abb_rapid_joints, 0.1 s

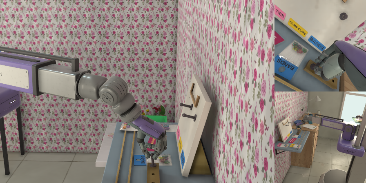R joints 14 87 117 18 -54 -30, 735 -108 60, -1 0 -100, 98 18 -1, 7, tips 15 35 122, 24 58 122, 6 56 123, -8 31 78, -18 32 71. Torso joints 591. Base. Camera 905 -1092 552, -20 94 -28, 98 21 0
MoveAbsJ [13.9,87.1,116.7,17.7,-54.3,-30.2], vmax, fine, tool0;
g_MoveTo 6.8;
Set_thumb [14.7,35.4,122.1];
Set_index [23.8,58.2,122.0];
Set_middle [6.0,56.1,122.5];
Set_ring [-8.4,31.5,78.3];
Set_little [-17.9,31.8,70.5];
Set_torso [591.3];
Set_base [0.0,0.0,0.0];

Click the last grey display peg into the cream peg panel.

g_MoveTo 1.7;
Set_thumb [15.7,40.9,120.6];
Set_index [23.6,61.4,122.8];
Set_middle [6.0,55.1,122.5];
Set_ring [-8.4,30.5,74.3];
Set_little [-16.9,31.3,68.0];
Set_base [0.1,0.0,0.0];
